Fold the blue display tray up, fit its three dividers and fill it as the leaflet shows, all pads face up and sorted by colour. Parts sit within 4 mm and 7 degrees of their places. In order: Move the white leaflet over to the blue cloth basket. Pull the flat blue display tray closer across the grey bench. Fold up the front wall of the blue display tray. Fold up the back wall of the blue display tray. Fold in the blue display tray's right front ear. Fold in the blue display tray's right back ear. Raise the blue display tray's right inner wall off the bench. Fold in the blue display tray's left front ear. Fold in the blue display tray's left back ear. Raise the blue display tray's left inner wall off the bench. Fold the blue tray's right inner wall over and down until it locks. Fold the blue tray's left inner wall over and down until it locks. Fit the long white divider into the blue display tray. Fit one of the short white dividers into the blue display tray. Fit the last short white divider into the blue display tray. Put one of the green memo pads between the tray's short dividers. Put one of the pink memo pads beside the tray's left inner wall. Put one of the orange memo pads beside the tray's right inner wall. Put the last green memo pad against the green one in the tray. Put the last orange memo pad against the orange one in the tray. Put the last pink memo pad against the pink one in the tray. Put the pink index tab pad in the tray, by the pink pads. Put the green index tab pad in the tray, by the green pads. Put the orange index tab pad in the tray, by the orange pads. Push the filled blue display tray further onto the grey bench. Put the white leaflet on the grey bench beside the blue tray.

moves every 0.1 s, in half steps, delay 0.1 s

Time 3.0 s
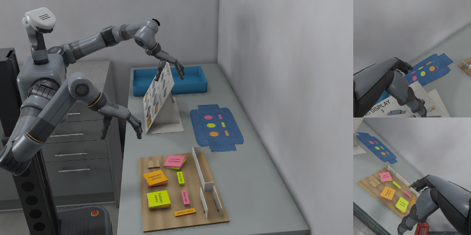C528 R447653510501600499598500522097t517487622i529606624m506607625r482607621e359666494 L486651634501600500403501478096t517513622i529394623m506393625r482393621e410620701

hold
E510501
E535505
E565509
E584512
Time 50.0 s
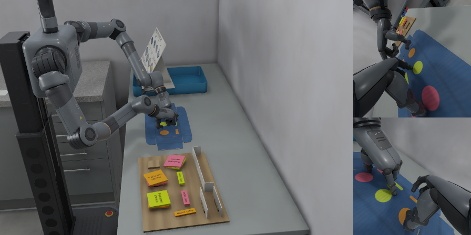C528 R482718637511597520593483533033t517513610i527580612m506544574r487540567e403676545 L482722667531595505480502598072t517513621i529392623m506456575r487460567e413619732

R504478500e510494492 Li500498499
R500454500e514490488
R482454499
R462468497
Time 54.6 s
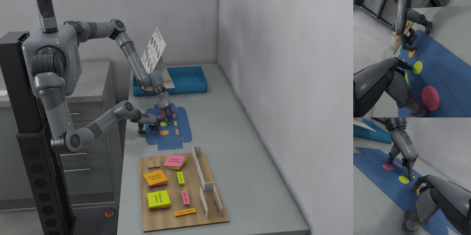C528 R461724635510597520593484533036t518510611i527580612m506544574r487540567e389678540 L482722667532595505480502598072t517513621i529393623m506456575r487460567e413619732

R518500499t497505499
R518498499t497506498
R520494499 Lt500495501
R522490499t497507497
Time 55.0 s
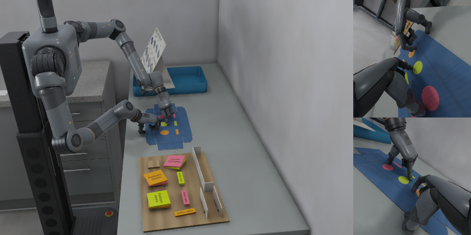C528 R461723635510597520593484533037t518509612i527580612m506544574r487540567e390678539 L482722667532595505480502598072t517513621i529393623m506456575r487460567e413619732

R522488499
R522484501t497508496 Lt500496501i500498499
R524482501t498508496
R526480501t498509496
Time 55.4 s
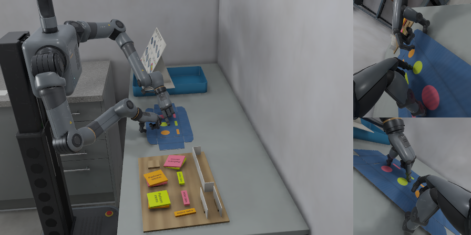C528 R462720635510597520593484533036t516510612i527580612m506544574r487540567e391677539 L483722667532595505479502598071t517512621i529392623m506456575r487460567e413620732

R530478503t499508496
R536476503t499508496 L488540500
R542480505t499508496
R548486505
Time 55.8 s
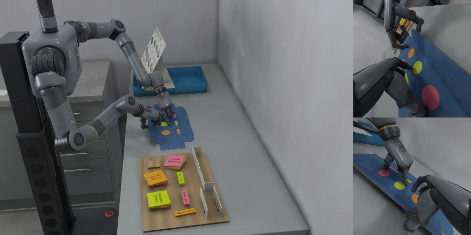C528 R466715635510597520593483533032t516514609i527580612m506544574r487540567e395677540 L483722667532595505479502598071t517512621i529393623m506456575r487460567e413620732

R548490505t500504499 L488540502t501495501i500498499
R552496504t500501500
R554502504t501500501
R550512504t501500501
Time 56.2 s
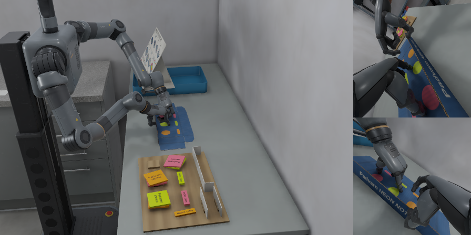C528 R475713636510597520593483533030t516516608i527580612m506544574r487540567e401676542 L483722667532595505480501598071t517512621i529392623m506456575r487460567e413620732

R544518505t500500501e526494509 L488538502t500496501i500499499
R534520503t500500502 Li500499499
R526520501t500500502 Li500499499
R518516501t500499502 Li500499499
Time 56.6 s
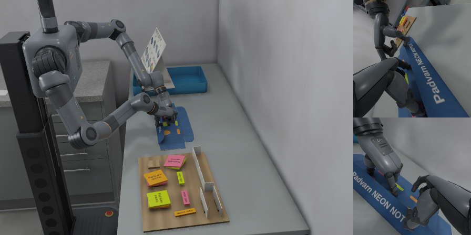C528 R482716637511597520593483533031t517515609i527580612m506544574r487540567e405675544 L483722667532595505480502598071t517512621i529392623m506456575r487460567e413619732

R512512502 Li500499499
Rt499499501 Li500499499
Li500499499
Lt501496501i500499499
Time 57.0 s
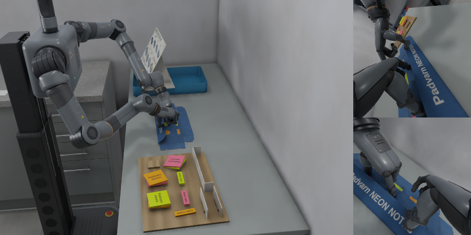C528 R484716637511597520593483533033t517513610i527580612m506544574r487540567e406675545 L483722667532595505480502598071t517512622i529393623m506456575r487460567e413619732

Li500499499
Rt499501499i500499498 Li500499499
R506494500t500502500i500499500 Li500499499
R508472500498500500500t500507499i499493499m500500499r500500499 Li500499499
R528464497494498502500t500512498i499489497m500500497r500500497 Li500499499
R552476492488494506500i499490497 Li500499499
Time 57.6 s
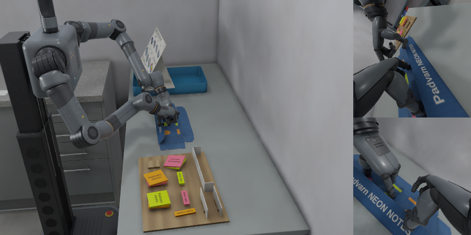C528 R485712637510598519593484533027t517517609i527576611m506544574r487540566e409673545 L483722667532595505480502598071t517512622i529393623m506456575r487460567e413619732

R576496488482492511500t500499499i500501499m500500499r500500499 Li500499499
R590518485478492515500m500500503r500500502 Li500499499
R590532487480492515500r500500503
R582536488482492511500e561458538
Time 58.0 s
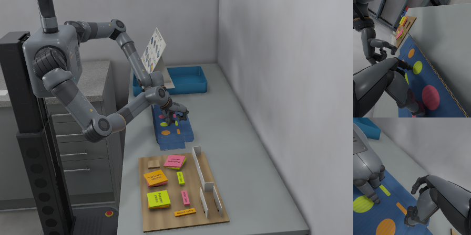C528 R500713633501600506592496540023t517519608i526574609m506544574r487540565e424665551 L483722667532595505480502598071t517512622i529393623m506456575r487460567e413619732

R558542490486494506500
R532550495
R514548498498500502500 Li500498499
R506536502
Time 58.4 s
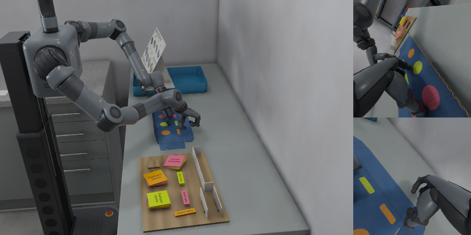C528 R510722631496600498590504543025t517518608i526574609m506544575r487540567e429662557 L483722667532595505480502598071t517512622i529393623m506456575r487460567e413619732

R504526502
R502520502
R502514500
hold
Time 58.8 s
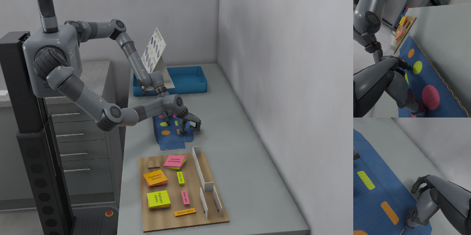C528 R510726632496600498590504543025t517518608i526574609m506544575r487540567e428662558 L483722667532595505480502598071t517512622i529392623m506456575r487460567e413619732

Rt500499500
R504508500i500501501
hold
hold
Lt500496501
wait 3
R500510500
R496510500
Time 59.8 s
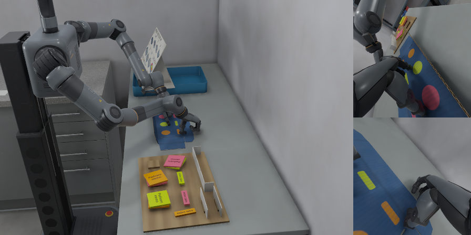C528 R510726632497600498590504543026t517518607i527575609m506544575r487540567e428663558 L483722667532595505480502598071t517512622i529392623m506456575r487460567e413619732

R494510498
R494510498i500501502 Lt500496500
R496510498
hold
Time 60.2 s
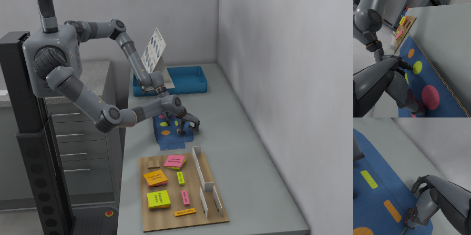C528 R508726631497600499590503543027t517517607i527576609m506544575r487540567e427663557 L483722667532595505480501598071t517512621i529392623m506456575r487460567e413619732

Lt500495501i500499499
Li500499499
Ri500499500
R500512500 Li500499499
R496512500i500498500 Li500499499
Li500499499
R496512500 Li500499499
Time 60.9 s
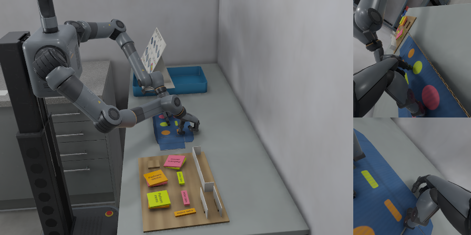C528 R508726631497600499590503543027t517517608i527577609m506544575r487540567e427664556 L483722667532595505480502598071t517512621i529392623m506456575r487460567e413619732

Ri500496500 Li500499499
L488538502t501495501i500499499
Ri499495500
Ri499494500
R496512500
Ri499493500
R496510500
R496508502498498502500i499493499
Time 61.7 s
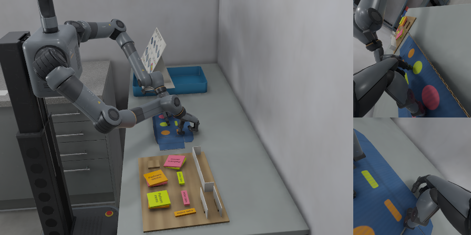C528 R508726631497600499590503542027t517517608i527577610m506544575r487540567e427664556 L483722667532595505480502598071t517512621i529392623m506456575r487460567e413619732

R494506502
R494502502i499493498
R494498502 L490536504
R492496504 Li500500499
